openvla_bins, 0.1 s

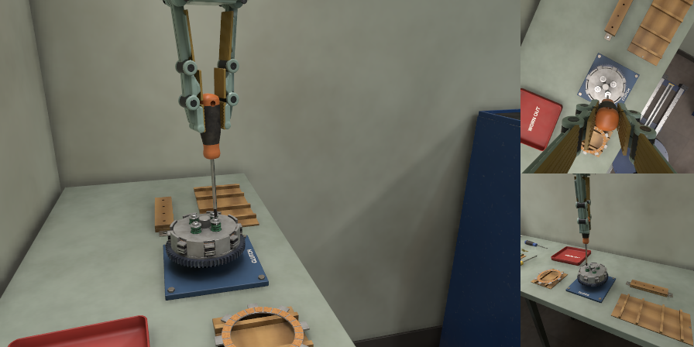R -78 -92 639, 0 95 32, 83 -18 52, 31. Base. Camera 395, 0 -95 -32

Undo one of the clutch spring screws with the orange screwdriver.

128 128 128 128 158 138 31 128 128 128
